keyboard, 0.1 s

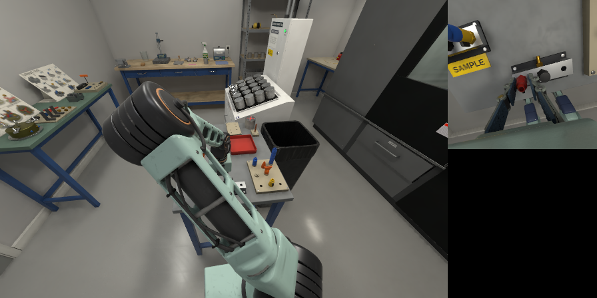R -16 626 441, 1 100 0, 99 -1 11, 31. Base. Camera 663, 0 67 75, 100 0 0

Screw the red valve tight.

> z5
